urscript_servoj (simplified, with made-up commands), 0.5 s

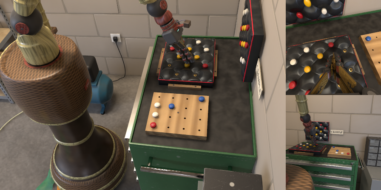R joints -9 23 22 100 -56 12 -108, 706 57 50, 48 -10 -87, -19 -98 1, 0. Torso joints 333. Camera 770 -910 899, -20 64 -74, 98 18 -11
servoj([-0.1518, 0.4048, 0.3871, 1.7462, -0.9724, 0.2049, -1.8820])
rq_move(255)
set_torso([0.333])

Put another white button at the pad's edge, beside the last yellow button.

servoj([-0.0371, 0.2678, 0.4452, 1.8249, -1.0041, 0.2327, -1.7781])
rq_move(185)
